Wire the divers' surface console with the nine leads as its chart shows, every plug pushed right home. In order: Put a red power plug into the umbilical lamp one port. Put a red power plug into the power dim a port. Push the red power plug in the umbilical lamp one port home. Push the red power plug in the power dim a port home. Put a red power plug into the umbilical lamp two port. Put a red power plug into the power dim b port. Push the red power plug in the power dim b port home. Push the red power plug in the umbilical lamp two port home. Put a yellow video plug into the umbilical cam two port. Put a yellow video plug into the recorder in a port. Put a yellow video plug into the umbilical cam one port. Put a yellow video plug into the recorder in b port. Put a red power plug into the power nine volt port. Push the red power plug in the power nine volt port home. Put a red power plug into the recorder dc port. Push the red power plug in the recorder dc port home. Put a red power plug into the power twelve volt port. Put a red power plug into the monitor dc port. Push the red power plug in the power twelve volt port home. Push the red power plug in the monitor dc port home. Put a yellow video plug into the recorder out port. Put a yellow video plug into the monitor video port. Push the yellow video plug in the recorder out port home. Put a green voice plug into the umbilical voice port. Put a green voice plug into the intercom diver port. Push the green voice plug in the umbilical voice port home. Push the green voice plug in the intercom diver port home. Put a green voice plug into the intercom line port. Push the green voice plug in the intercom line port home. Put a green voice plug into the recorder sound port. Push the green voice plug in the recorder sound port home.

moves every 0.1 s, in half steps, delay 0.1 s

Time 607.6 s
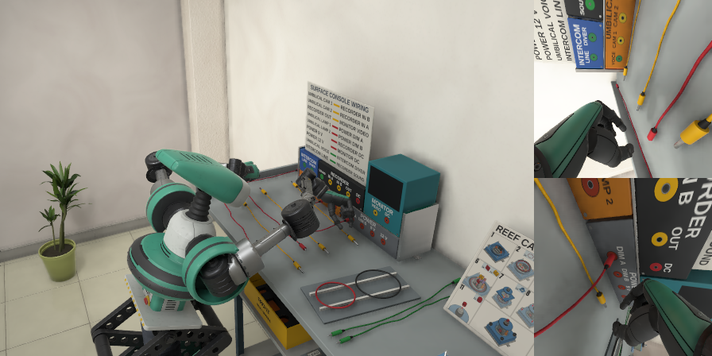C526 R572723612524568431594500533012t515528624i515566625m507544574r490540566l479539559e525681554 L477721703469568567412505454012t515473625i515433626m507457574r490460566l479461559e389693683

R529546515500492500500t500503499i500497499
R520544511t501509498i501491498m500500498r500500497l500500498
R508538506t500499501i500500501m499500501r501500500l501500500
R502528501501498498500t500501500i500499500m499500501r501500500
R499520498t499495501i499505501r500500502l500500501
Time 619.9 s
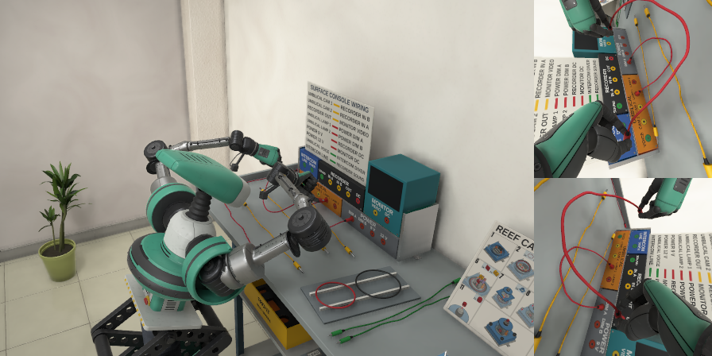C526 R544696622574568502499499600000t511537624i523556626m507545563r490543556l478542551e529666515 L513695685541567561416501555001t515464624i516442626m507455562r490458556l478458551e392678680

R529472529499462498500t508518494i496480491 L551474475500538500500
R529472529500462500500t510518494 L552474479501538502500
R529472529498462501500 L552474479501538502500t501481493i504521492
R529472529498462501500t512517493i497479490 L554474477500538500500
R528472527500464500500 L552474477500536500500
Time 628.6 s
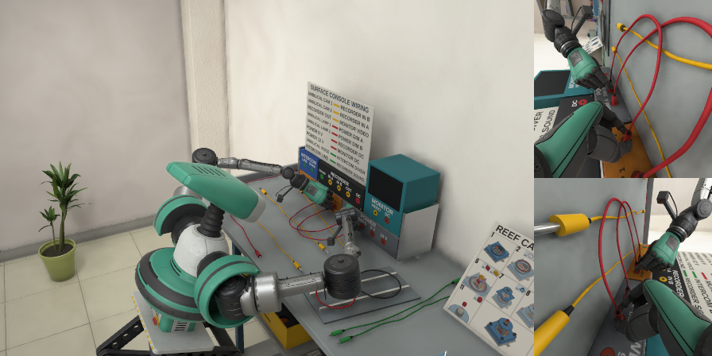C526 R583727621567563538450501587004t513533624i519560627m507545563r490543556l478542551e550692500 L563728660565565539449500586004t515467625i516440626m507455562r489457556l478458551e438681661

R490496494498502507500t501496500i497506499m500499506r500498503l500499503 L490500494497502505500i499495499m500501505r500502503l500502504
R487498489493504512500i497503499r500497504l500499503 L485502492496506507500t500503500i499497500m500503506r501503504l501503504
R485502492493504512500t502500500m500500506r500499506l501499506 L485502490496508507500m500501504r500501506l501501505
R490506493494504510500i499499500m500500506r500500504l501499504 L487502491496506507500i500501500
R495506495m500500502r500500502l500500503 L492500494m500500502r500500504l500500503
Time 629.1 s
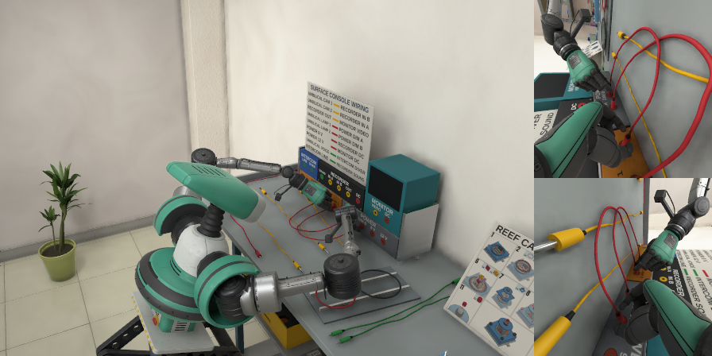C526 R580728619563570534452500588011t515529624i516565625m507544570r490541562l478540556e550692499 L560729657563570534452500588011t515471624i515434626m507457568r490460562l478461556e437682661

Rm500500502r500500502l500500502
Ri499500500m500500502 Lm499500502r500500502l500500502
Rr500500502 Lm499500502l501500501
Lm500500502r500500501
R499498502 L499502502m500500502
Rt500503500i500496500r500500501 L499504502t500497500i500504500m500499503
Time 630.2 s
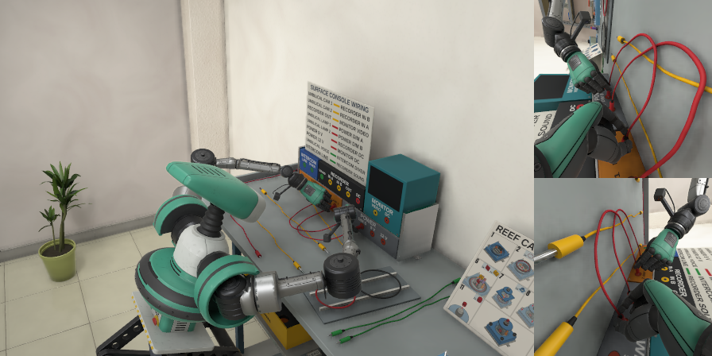C526 R579728619562571533453500588001t515535624i516557626m507544574r490541566l478540559e550691500 L559730657562571533453500588000t515465625i516443626m506456574r490460566l479461559e437682661

Rt500501500i500498499 Lt500495500i500501500
Rt500505498i500494497m500500499r500500499 Lt500496498i501505498
Rt500506498i500494497m500500497r500500497l501500497 Lt500492497i501509496m500500497r500500497l500500498
Rt500507498i501493498 Li501510496
R500498500m500500497r500500497 L500498500t500493498i501507498m500500497r500500497l501500497
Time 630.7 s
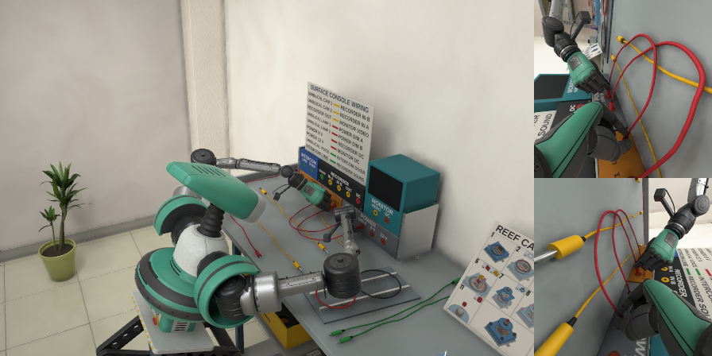C526 R579728619562571533453500588000t515536624i516554625m507544572r490540564l479540557e550691500 L559730657562571534453500588000t515463624i516446625m506456572r490460564l479461558e437682662

R504496505m500500497r500500497l500500498 L503496503t500495499i501505499m500500497r500500497
R507496510m500500497r500500497l500500498 L508492506m500500497r500500497l500500498
R513498509t500507498i501493498m500500497r500500497l500500498 L513494511t500494498i501506498m500500497l500499498
R521500509t500509497i501492497m500500497r500500497l500501498 L518498514t500493497i501507497m500500497r500499498
R525502507t500510497i502491497m500500497l500501498 L521502515t499492497i501508497m500500497r500499498l500499498
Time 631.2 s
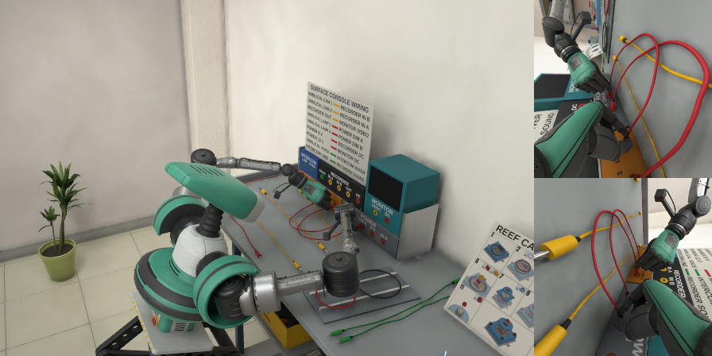C526 R579727620562571533453500588000t517536624i517553625m507544567r490540559l479540554e550692502 L559728658562571533453500588000t517464625i517447625m506456567r490459560l479460554e438683661

R527504509t499508498i501493498m500500497r500501498l500501498 L523502516
R527508507i500494498m500501499l500501499 Lr500499499
Ri500494498m500500501r499501500l500500501 Lm500500501
Rt497508498r499501501 Ll500500501
Lr500500501
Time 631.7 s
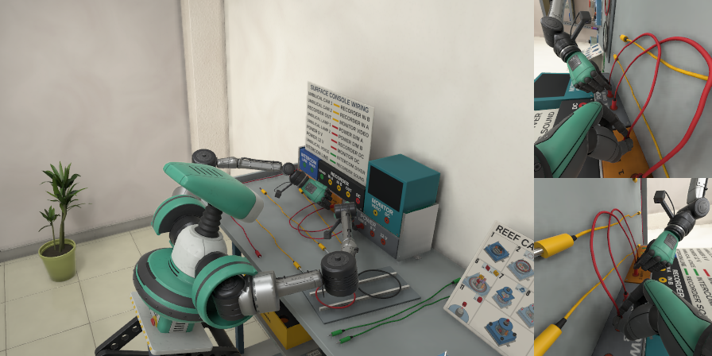C526 R579726621562571534452500588000t518535625i517553625m507544566r490541558l478541553e550692502 L560728658562571533453500588000t517465624i517447625m506456566r490458559l478459553e440683661

Lm500500501
R528512504 L516506514
R528514504 L518508514
R528514503
R524512504 L518508512
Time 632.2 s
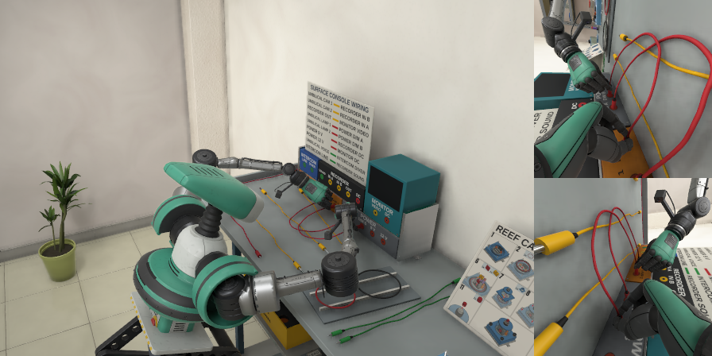C526 R580727621562571533452500588000t518535625i517553625m507544566r490542559l478541553e550693502 L561728658562571533453500588000t518464624i517447625m506456567r490458560l478459554e440683661

hold
hold
R521508502m500500501r500500501l501500501 Lt498491498
R517506501t498506498i501496498m500500502r500500502 L513504511t498493498i500505498m500500501r500500501l501500501
R513504503t497500499i499503500m500500504l501498503 L510504507t497500499i499497500m500500504r500501503l500500502
R509502502t497493500i498510500m499500506r500500502l501498503 L506502507t497506500i498490500m500500503r500501505l500500503
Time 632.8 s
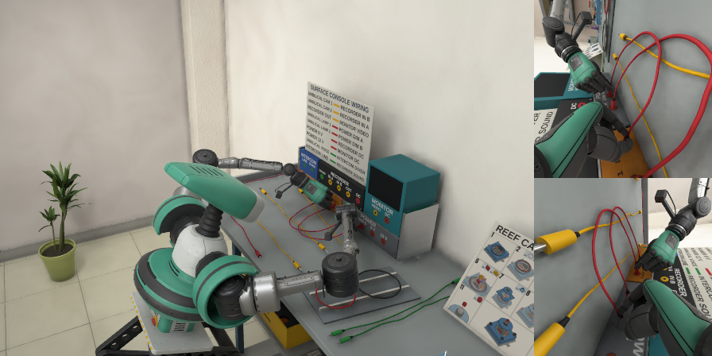C526 R580727621562571533453500588000t518536624i517554625m507544568r490542560l479540555e550693502 L561729658562571533453500588000t518465624i517446625m506456569r490459561l479459555e440683661

R504500501t497492500i498512500m499500506r500500502l500500502 L503500503t497508500i498488500m500500502r500501505
R501500502t497492500i498512500m500500502r500500502l500500502 L502500501t497509500i498488500m500500502r500501503l500500502
R492496500t499496500i499506500m500500501r500500502e498488499 L495496495t499505500i500494500m500500502
R481476493t500499500i500502500r500500502l500500502 L485478492t500501500i500498500m500500502l501501502
R474456489500504500500i500499500m500500501r500500502 L476460488500496500500m500500502
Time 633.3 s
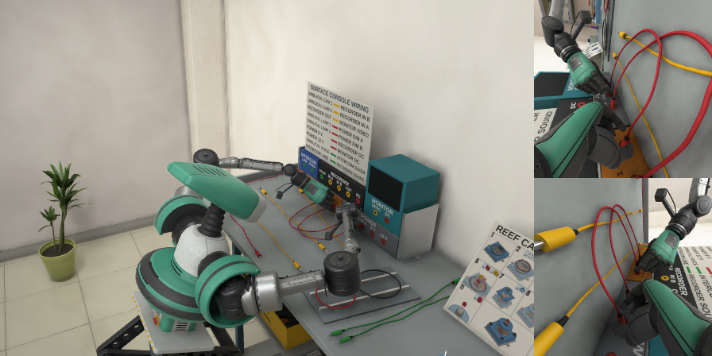C526 R580726620562571533453500588014t515527624i515567625m506544574r490542564l478539558e550690501 L561727658562571534453500588014t515474624i515433625m506456572r490460566l478460558e438682661

R469450486500518500500 L467450480500486500500l500501501
R469452486500530500500r500499501 L464446477500474500500e460434476
R467456486499536498500 L464448477502468499500
R469460486499538498500r500499501 L465452481502466499500
R471460487502538499500 L464458489500464500500
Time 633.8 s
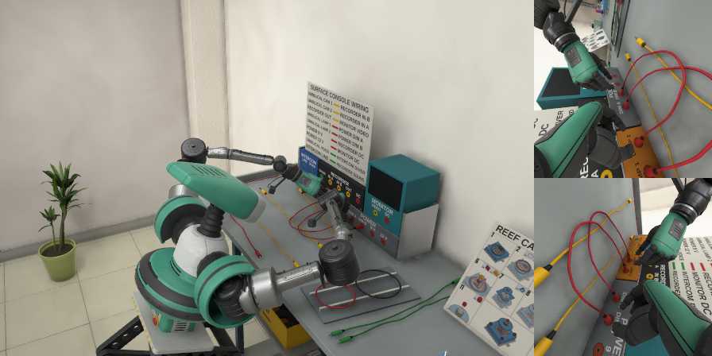C526 R572714616569571516476501597013t515527624i515566625m506544574r490541566l478539559e547680501 L551714653554570547435500576013t515473624i515433625m506456574r490460566l478461559e428665654

R473464485502538499500e480456516 L460462499500464500500
R473466478499538498500e478458519 L458468508500464500500e473428435
R476470474499538498500e480464516 L455472517500464500500e474446445
R477474471500538500500 L455476525500462500500e473464458
R482476466499538498500 L454478528500462500500e472480473
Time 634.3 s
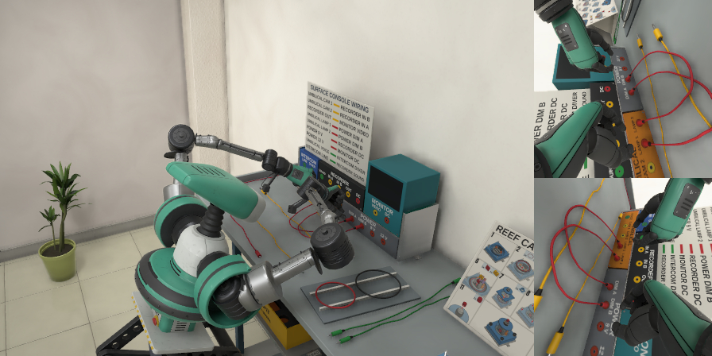C526 R565706609571570493511500599013t515527624i515566625m506544574r490540566l478540559e542670505 L539706657536570562414500551013t515473624i515433625m506456574r490460566l478461559e421648639

R481476464499538498500 L454478528500464500500e471498492
R481476464499538498500 L456476527500464500500e470508504
R481476464498538501500 L456478529500464500500e474516511
R484476465498538501500 L454480530502464501500e478520517
R484478465498538501500 L454478530502464501500e479524521
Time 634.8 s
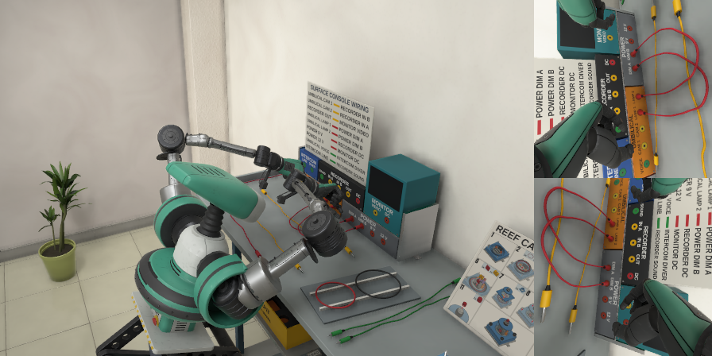C526 R561700599564570469544500590013t515527624i515566625m506544574r490540566l478540559e537663509 L527700665515569571402500520013t515473624i515433625m506456574r490460566l478461559e413651640

R483478463498538499500 L454476530502464499500e483524521
R483476463499538498500 L454478530500464500500e487518514
R483476463499538498500 L454478530500464500500e491502498
R483478463498538501500 L456478529502466501500
R485476463498538501500 L456478529502466501500e496494495
